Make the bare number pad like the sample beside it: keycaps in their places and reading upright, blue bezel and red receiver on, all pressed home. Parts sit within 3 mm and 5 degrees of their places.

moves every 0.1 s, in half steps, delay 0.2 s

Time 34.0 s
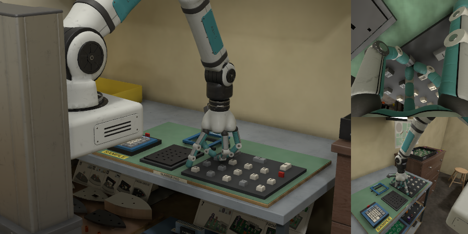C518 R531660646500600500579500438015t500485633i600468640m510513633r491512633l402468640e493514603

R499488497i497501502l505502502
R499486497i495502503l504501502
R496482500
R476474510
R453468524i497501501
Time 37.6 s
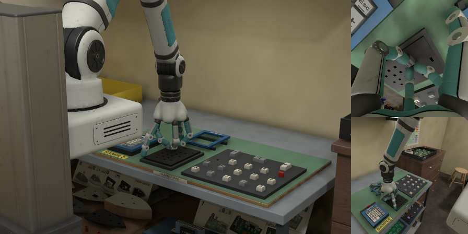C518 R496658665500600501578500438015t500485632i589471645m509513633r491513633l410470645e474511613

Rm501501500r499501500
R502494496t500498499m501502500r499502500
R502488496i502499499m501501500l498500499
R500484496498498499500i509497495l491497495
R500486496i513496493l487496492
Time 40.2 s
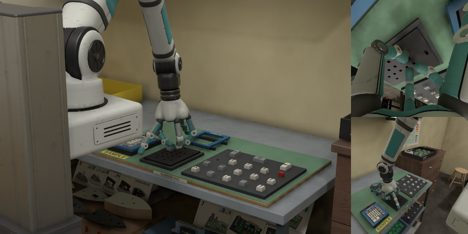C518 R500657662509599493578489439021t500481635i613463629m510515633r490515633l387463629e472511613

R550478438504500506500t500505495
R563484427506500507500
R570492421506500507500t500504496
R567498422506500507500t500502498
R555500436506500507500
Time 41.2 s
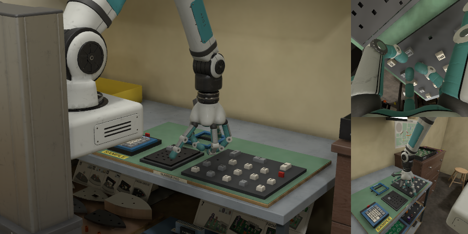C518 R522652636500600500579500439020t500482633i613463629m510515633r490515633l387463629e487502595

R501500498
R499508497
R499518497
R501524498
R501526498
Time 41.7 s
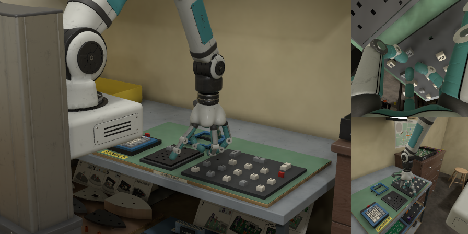C518 R522653635500600500579500438020t500482633i613463629m510515633r490515633l387463629e487503596

R499524497
R499518497
R499512497
R501506498
hold
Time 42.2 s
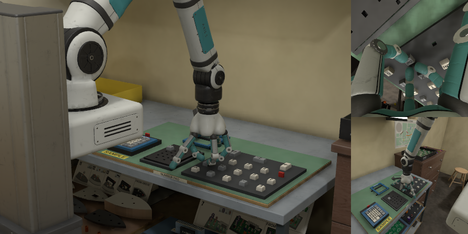C518 R522660636500600500579500438020t500482633i613463629m510515633r490515633l387463629e490507599

hold
Rt500502500m499498500r501498500
Rt500505500m497496500r503495500
Rt500505500m497496500
Rt500505500m497496500r503495500
R499500497t500502498m499499498r501498498
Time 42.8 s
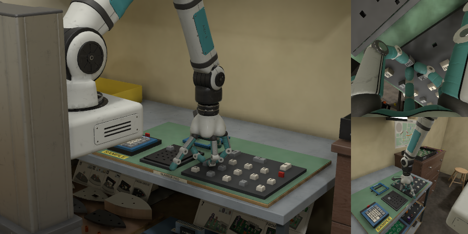C518 R523660636500600500579500438015t500484633i613463629m509513633r491513633l387463629e491508599

Rt500504496i498501502m498497496r503496496l503501503
Rt500506494i495502505m497495495r504495494l505502505
Ri494502506l506502505
Ri494502505l506502505
Ri493502506l506502505
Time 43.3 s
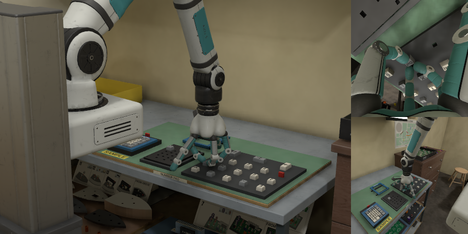C518 R522660636500600500579500438015t500485633i610464632m509512633r491513634l390464632e490508599

Ri494502505l506502505
Rl506502504
Ri497501502m496496496l506502504
Rl506502504
R501496498l507502504
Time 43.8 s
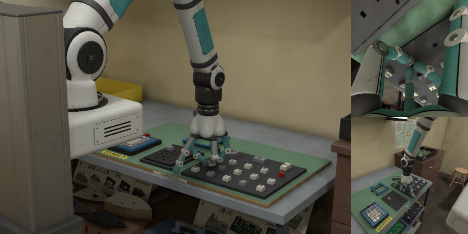C518 R522660636500600500579500438015t500485633i601467640m509512633r491513633l399467639e490508599

R501494498
R499492497
R499488497t500506496l504501502
R501484498
R498482499500496500500
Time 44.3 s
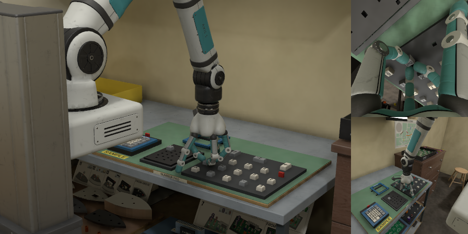C518 R522659636500600500579500438015t500485633i597469642m509513633r491513634l407470643e490507599

R487476501500480500500l503501501
R472470505500458500500
R452470512500430500500
R435480516500408500500
R430490518500398500500
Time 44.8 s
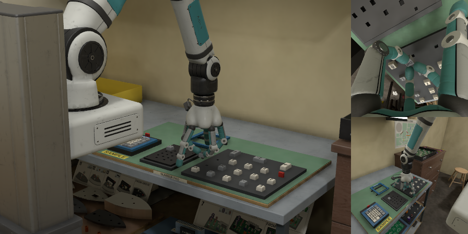C518 R518653637500600500591500458015t500485633i597469642m509513633r491513634l411471645e486503597

R430496518500394500500
R430502518500394500500
R433506515499400502500
R447508513499420502500
R464508509502446501500
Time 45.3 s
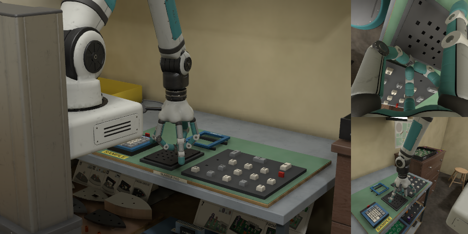C518 R499652642501600500585500552015t500485633i597469642m509513633r491513634l412471645e476499600

R481508503502472501500
R494506498
hold
hold
hold
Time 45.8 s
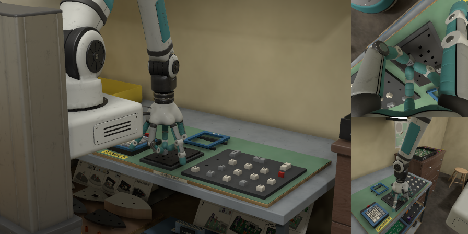C518 R492654644500600500562500579015t500485633i597469642m509513633r491513633l412471645e472500603

R501502498500498500500t500508494m495494495r504493494l499500500
R501508498m494494495r504492494
R499508497
R499506497r505492494
R499506497
R501506498
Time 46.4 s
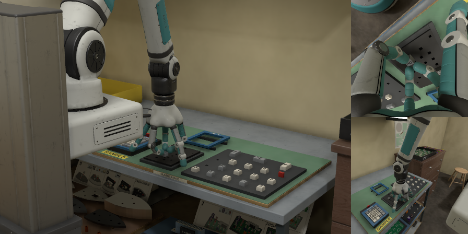C518 R492656644500600500561500579014t500485633i597469642m509513633r491512633l410471645e472501604

R502506496
R500508496
R498510495
R499514493
R499518493
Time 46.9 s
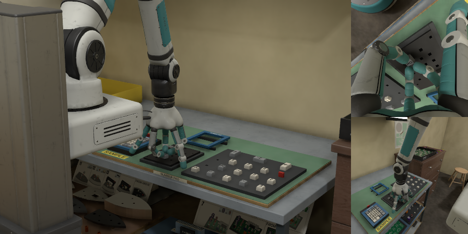C518 R492657644500600500561500579014t500485633i597469642m509513633r491512633l411471645e473502605

R497520492
Rm495492495r505492494
hold
hold
R497518492
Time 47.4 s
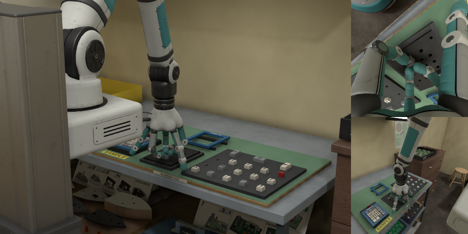C518 R492658644501600501561499579015t500485631i597469642m509514633r491513633l411471645e473503606

R497520492
R497522492
hold
hold
R498510495t500504499i501500499m498496498r503496498
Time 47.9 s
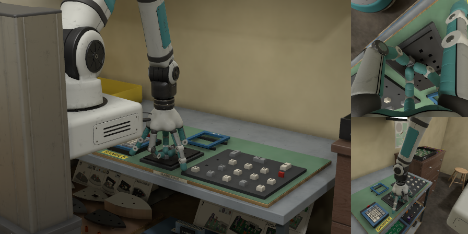C518 R492659645501600501561499579015t500485630i597469642m509514632r491513633l411471645e473503606

R499500497t500500501i501500500m500499500r500499500
R501498498t500499500m500501500r500501500
hold
R500494496
R500488496m501501500r499501500l498500499
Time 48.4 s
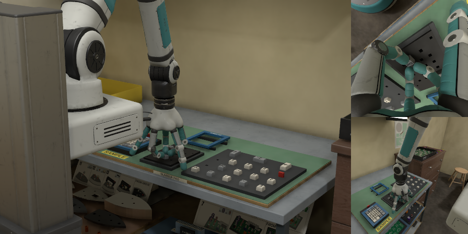C518 R492658645500600500561500579016t500484631i597469642m509514632r491513633l411471645e473503606

R498484495t500499500i505498497l492497496
R498486495503500499500t500499501i510497493m501500500l487496492
R504490502506500496500t500498502i512496491m501500500l483494489
R509494510510500491500i510497492m501500500
R512498514513498490500l489497492
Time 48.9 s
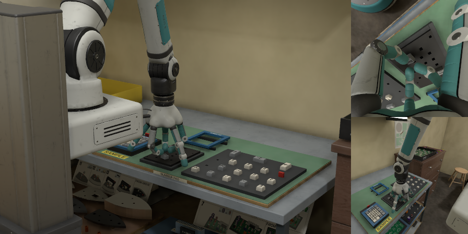C518 R492656644501600501561498579018t500484631i603467637m510515633r490514633l402468640e472501604

R511500511512498492500i504499496l494498495
R507504505i503499497
R502506501
R501510498i503498496
R499512497l499500499
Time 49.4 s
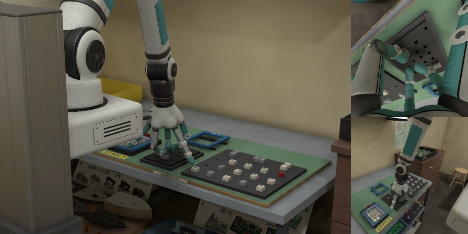C518 R494656647507599509560489579019t500482632i610465632m510515633r490515633l388464630e472501604

R500514496
R500516496t500497503i502500498
R502516496t500496505
R503516499t500494507i502500498
Rt500494507i502499498
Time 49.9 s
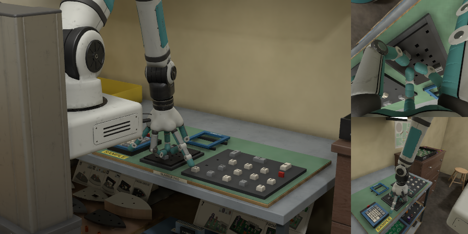C518 R494658647507599509560489579017t500486628i609464633m510515633r490515633l387464629e473502605

Rt500493508i502499498
Rt500492509
hold
R501508498t500491509
R501492498t500491510
R502476494t500490510
R511470485501492498500
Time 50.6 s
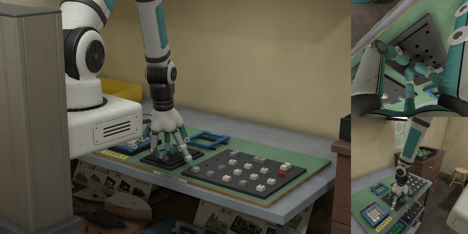C518 R494658647507599509560489579018t500484630i608465634m510515633r490515633l387464629e473503605

R523472475500482500500t500498500
R540480461499470502500t500505495
R556486450497462501500t500506494i504499496
R563490442496454500500t500505495
R568494437496448500500i503499498
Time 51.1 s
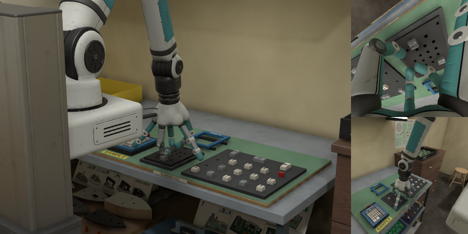C518 R499652643505599510549489586023t500477637i608465634m510515633r490515633l387464629e474498599

R572498432496446500500
R581500426496440500500i504499496
R588500420494434500500i504499496
R589498416494432498500i503499497
R587498417494432498500
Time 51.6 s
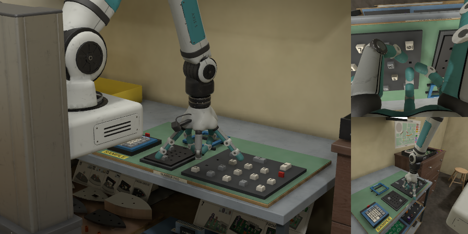C518 R519651625500600507502493600020t500481633i610464632m510515633r490515633l387464629e487497589

R587500417494432498500
R585500421493434495500
R578500428493442495500
R564502440495450496500
R546502457497464497500
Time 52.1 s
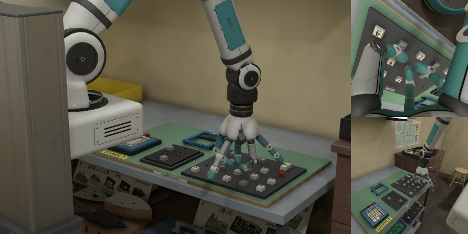C518 R543651603498600503443497582020t500482633i613463629m510515633r490515633l387464629e499500577

R528500475499478497500
R512498488499490497500
R502498496
hold
hold
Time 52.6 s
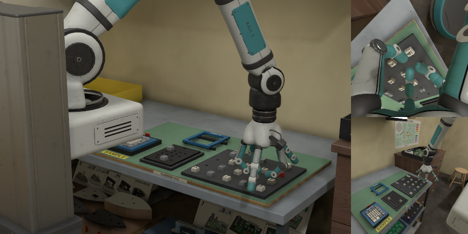C518 R554652593500600500421500562020t500482633i613463629m510515633r490515633l387464629e504503572

hold
hold
R497498501
hold
hold
R498510499
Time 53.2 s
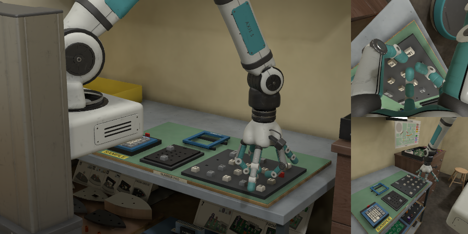C518 R554652593500600500421500562020t500482633i613463629m510515633r490515633l387464629e504503572

R498520499
R499526497
R499526497
R498522499
R498518499
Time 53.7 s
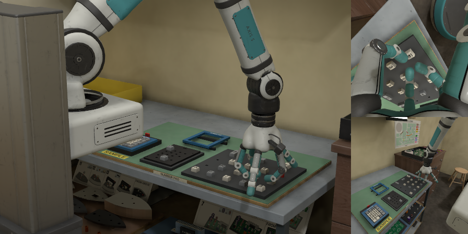C518 R554656593500600500421500562020t500482633i613463629m510515633r490515633l387464629e506505573

R498512499
R499506497
R499502497
hold
Rt500502500m499498500r501498500
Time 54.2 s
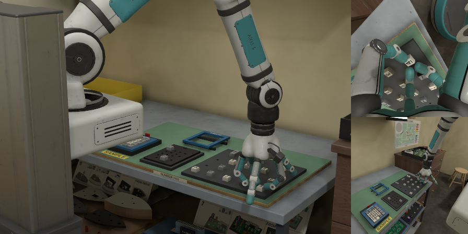C518 R554660593500600500421500562020t500482633i613463629m510515633r490515633l387464629e508508574

Rt500505500m497496500r503496500
R500500500r503496500
Rt500505500m497496500r503495500
R498500499t500501498m499498498r501498498
Rt500503496i497501503m498497496r502497496l503501503
Rt500506495i494502505m497495495r503495495l506502505
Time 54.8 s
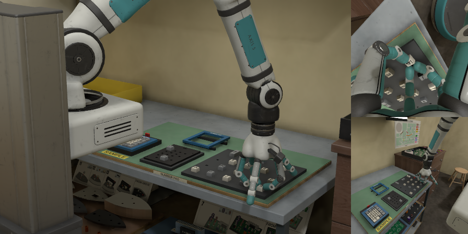C518 R554660593500600500421500562014t500485634i613463629m509513634r491512635l387464629e509508574

hold
Rt500506496i494502505l506502505
Ri494502505l506502505
Ri494502505l506502505
Ri494502504r503495496l506502504
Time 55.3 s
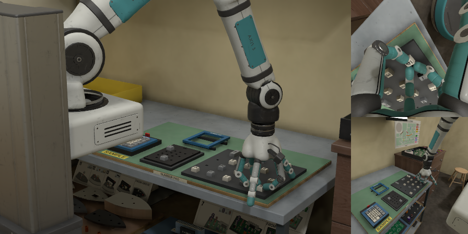C518 R554660593500600500421500562015t500484633i606466635m509513633r491512633l394466635e509508574

Ri494502504l506502504
Ri493502504l505501503
R498496499i493502504l506502503
R498494499i493502504
R498490499i494502503l505502503
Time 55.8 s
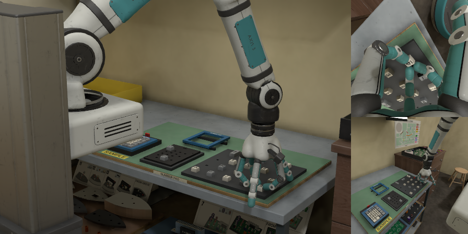C518 R554660593500600500421500562015t500484633i597469641m509513633r491512633l401468640e509508574

R499488497l506502503
R499486497
R497482501
R490474509
R479470519
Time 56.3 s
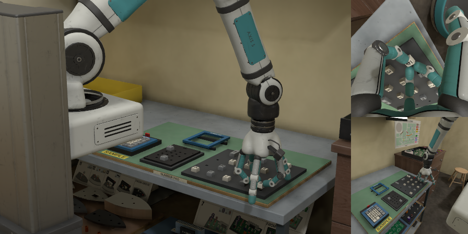C518 R554658593500600500421500562015t500484633i590471645m509513633r491512633l410471645e507507574

R460472538
R445480553
R430488568
R422496578
R416498582
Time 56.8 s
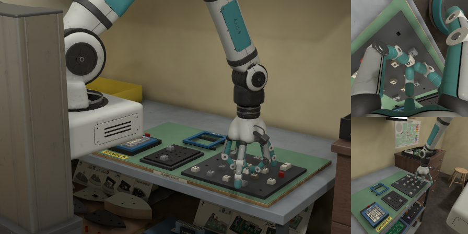C518 R544651603501600500421501562015t500484633i590471645m509513633r491512633l410471645e500501577

R413500583
R415498584
R415498584501500503500
R415498584
R416498582
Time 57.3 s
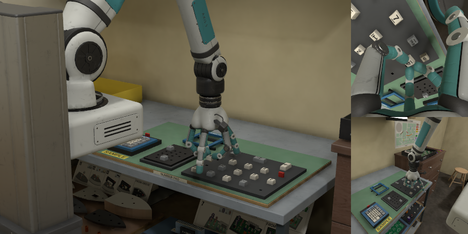C518 R521651626501600499421501562015t500484633i590471645m509513633r491512633l410471645e488499590

R416498582
R419500579
R428504569
R440506560
R459508541
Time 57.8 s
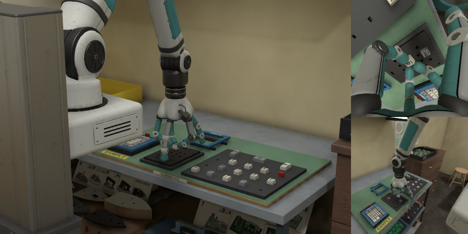C518 R498652649500600499421501562015t500484633i590471645m509513633r491512633l410471645e475501602

R473510523
R487508510
R497506503
R501502498
hold
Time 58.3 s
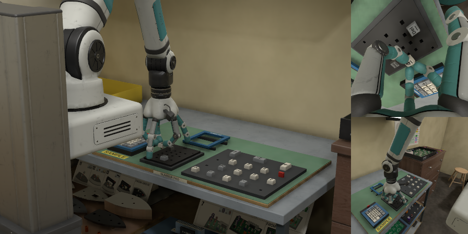C518 R489654658500600499421500562015t500484633i590471645m509513633r491512633l410471645e470504608

hold
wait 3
R502498496
hold
hold
hold
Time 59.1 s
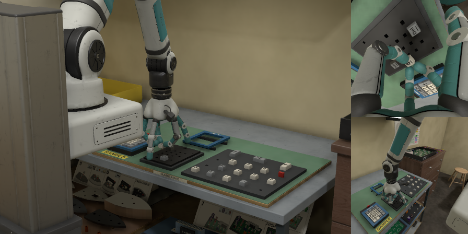C518 R490655658500600500421500562015t500484633i590471645m509513633r491512633l410471645e470505609

R499502497t500508495m495494495r505494494
R499506497t500508494m495493494r505493494
R501508498
R501508498i499500500
R499506497
R499504497
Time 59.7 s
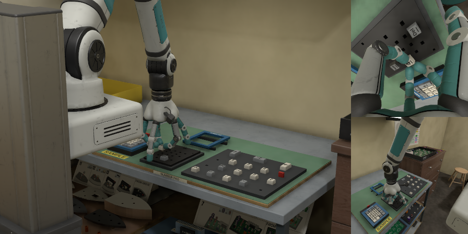C518 R490656658500600500421500562015t500484633i590471645m509513633r491512633l410471645e470505609

R501504498
R502506496
R500508496
R500510496
R500512496
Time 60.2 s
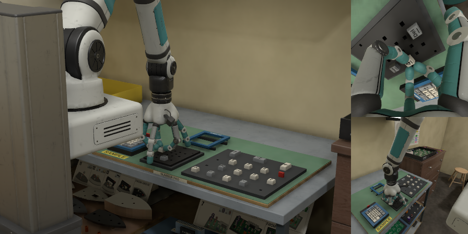C518 R490658658500600500421500562015t500484633i589471645m509513633r491513633l410471645e471507610

hold
R500508494
hold
hold
R500502496t500504498m497496497r503496497
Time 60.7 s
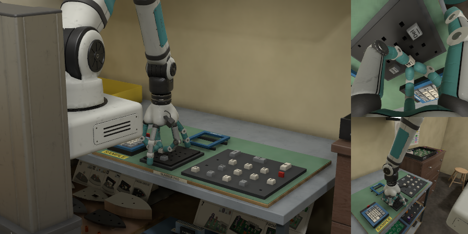C518 R490659658500600500421500562015t500485632i589471645m509513633r491513633l410471645e471507611

R499498497t500500501m500499500r500499500
Rt500499500m500501500r500501500
R499496497m501501500r499501500
R499492497t500498500m501502500r499502500
R501488498i502500499l499499499
R501486498t500499500i503499499m501501500r499501500l497499499
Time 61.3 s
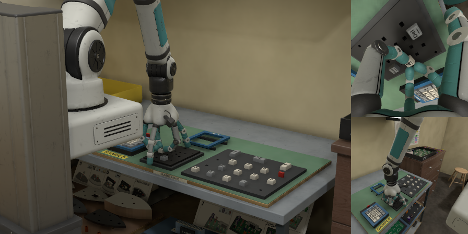C518 R490658658500600500421500562016t500484632i589471645m509513633r491513633l410471645e471507611

R499484497502500501500i513496493l488496493
R494488500504500506500i516495491l484495490
R489494506509500510500i515495490l486495490
R488498508510500513500i512496491l489496492
R488500508509500510500t500499501i508497493l492497494
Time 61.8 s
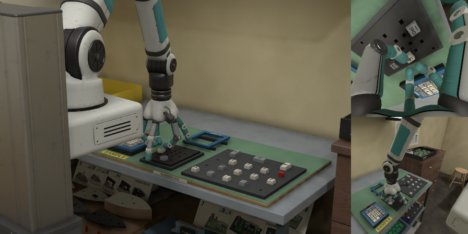C518 R489655658498600501421498562019t500483632i599468640m511515633r490515633l401468640e470505609

R494504504506500507500l494498495
R498506499
R499508497i502500498l499500499
R500512496l499500499
R500516496i503499497
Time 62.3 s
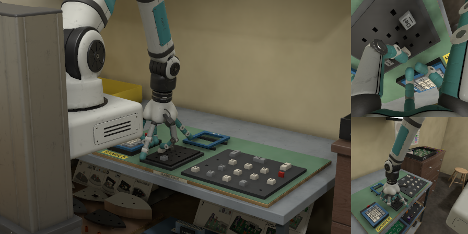C518 R486656660491599507422488561020t500482632i611464631m511515633r490515633l388463630e472506609

R498518495l498500498
R496518494t500497504
R495516496t500496506l497499497
Rt500495506
R497510497t500494507
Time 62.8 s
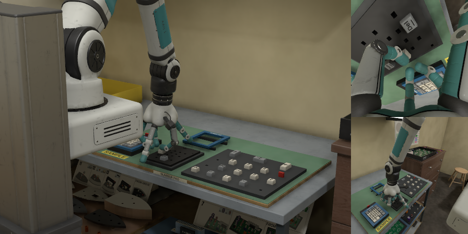C518 R487659660491599507422488561018t500485629i611464631m511515633r490515633l389464631e473507610

Rt500493508
Rt500493509
R497506497t500492509
R497492497t500491510
R498476495t500491509
R512470488t500492507
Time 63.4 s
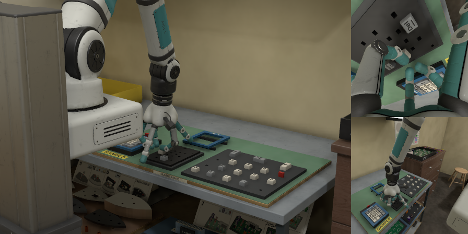C518 R487658660491599507422489561018t500485630i611464631m511515633r490515633l388464630e473507610

R530472480500500500500t500499500
R555478471499500497500t500505495
R577484461497500497500t500506494
R594490451497500497500
R606496445497500497500
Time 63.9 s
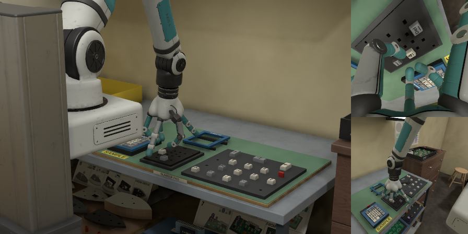C518 R493652656492599507422489561023t500478637i611464630m511515633r490515633l388464630e474503605

R609498442497500497500
R609498442496500494500
R610498444496500494500
R608500443496500494500
R608500443496500494500
